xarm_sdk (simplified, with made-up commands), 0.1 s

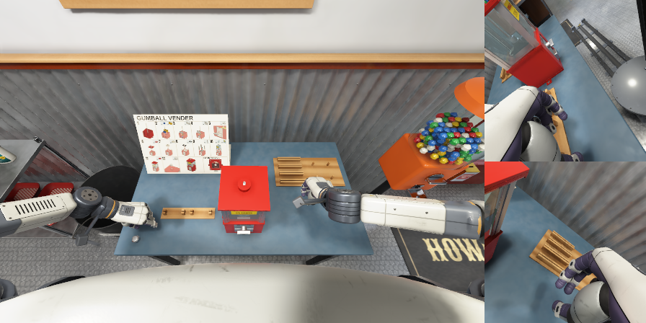R 399 -230 222, 0 0 -100, 100 0 0, 15, tips 15 32 124, 23 62 126, 6 62 126, -10 40 66, -21 39 60. L 328 358 130, -3 -1 -100, -5 100 -1, 32, tips 15 -14 124, 15 -79 126, 6 -43 75, -10 -40 66, -22 -39 59. Base. Head 0 56. Camera 121 0 865, 56 0 -83, 0 -100 0
right.set_servo_cartesian([399.4, -230.1, 222.0, -179.8, -0.3, 89.9])
right.set_gripper_position(135)
right.move_thumb(14.8, 31.9, 124.4)
right.move_index(23.5, 62.2, 125.6)
right.move_middle(5.9, 62.2, 125.7)
right.move_ring(-9.8, 40.4, 66.2)
right.move_little(-20.9, 39.1, 59.8)
left.set_servo_cartesian([328.2, 358.5, 130.0, -179.2, -1.7, -176.9])
left.set_gripper_position(285)
left.move_thumb(14.9, -14.1, 124.2)
left.move_index(15.3, -79.5, 125.6)
left.move_middle(5.8, -43.1, 74.7)
left.move_ring(-9.7, -40.1, 65.8)
left.move_little(-21.5, -39.3, 59.4)
base.move(0.0, 0.0, 0.0)
head.move(-0.1, 56.0)

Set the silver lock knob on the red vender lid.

right.set_servo_cartesian([399.3, -230.1, 222.0, -179.8, -0.3, 89.9])
right.set_gripper_position(132)
right.move_thumb(14.8, 31.8, 124.4)
right.move_middle(6.3, 61.7, 125.2)
right.move_ring(-9.8, 40.4, 65.9)
right.move_little(-20.6, 39.1, 60.0)
left.set_servo_cartesian([318.4, 404.1, 90.1, -179.7, -0.6, -186.9])
left.move_thumb(15.0, -13.6, 124.3)
left.move_index(15.3, -78.9, 124.9)
left.move_middle(5.8, -43.1, 74.8)
left.move_ring(-9.7, -40.1, 65.9)
left.move_little(-21.0, -38.7, 58.7)
base.move(0.0, -0.2, 0.0)
head.move(-0.2, 56.0)
